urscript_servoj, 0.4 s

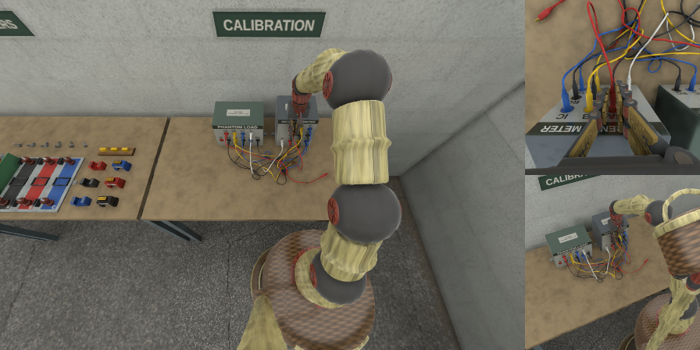R joints 3 26 27 80 0 47 1, 667 -31 158, 0 0 -100, 6 100 0, 10. Torso joints 273. Base. Camera 39 186 925, 47 -5 -88, -10 -100 0
servoj([0.0496, 0.4510, 0.4736, 1.3911, -0.0028, 0.8178, 0.0159])
rq_move(235)
set_torso([0.273])
set_base([0.000, 0.000, 0.0000])

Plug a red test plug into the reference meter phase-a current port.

servoj([0.0501, 0.4707, 0.4632, 1.3621, -0.0047, 0.8140, 0.0177])
rq_move(255)
set_base([0.000, 0.000, -0.0001])
